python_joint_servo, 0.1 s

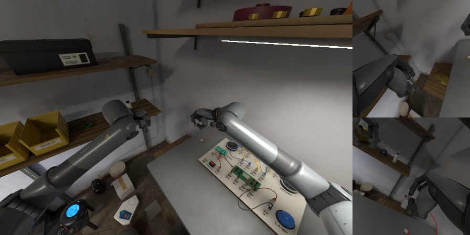R joints 35 50 -30 111 55 -54 19, 639 -108 1061, 19 27 -95, 80 52 31, 1, tips 17 33 108, 25 55 110, 6 45 65, -13 42 58. L joints 32 48 -27 124 33 -82 56, 591 150 1082, 14 -16 -98, -99 0 -14, 23, tips 17 -27 123, 25 -66 124, 6 -67 124, -13 -41 67. Torso joints 701. Base. Head 0 36. Camera 138 0 1471, 81 0 -59, 0 -100 0
right.servo_j([0.618, 0.868, -0.532, 1.940, 0.957, -0.934, 0.331])
right.gripper.move(0.001)
right.move_thumb(0.017, 0.033, 0.108)
right.move_index(0.025, 0.055, 0.110)
right.move_middle(0.006, 0.045, 0.065)
right.move_ring(-0.013, 0.042, 0.058)
left.servo_j([0.550, 0.840, -0.477, 2.169, 0.574, -1.426, 0.975])
left.gripper.move(0.023)
left.move_thumb(0.017, -0.027, 0.123)
left.move_index(0.025, -0.066, 0.124)
left.move_middle(0.006, -0.067, 0.124)
left.move_ring(-0.013, -0.041, 0.067)
torso.move(0.701)
base.move(0.000, 0.000, 0.000)
head.move(0.002, 0.629)

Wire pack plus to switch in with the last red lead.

right.servo_j([0.614, 0.919, -0.440, 2.041, 1.170, -0.918, 0.196])
right.move_thumb(0.018, 0.037, 0.106)
right.move_index(0.025, 0.050, 0.107)
right.move_ring(-0.013, 0.041, 0.059)
left.move_thumb(0.017, -0.026, 0.123)
left.move_index(0.025, -0.067, 0.124)
left.move_middle(0.006, -0.066, 0.124)
base.move(0.000, 0.000, 0.001)
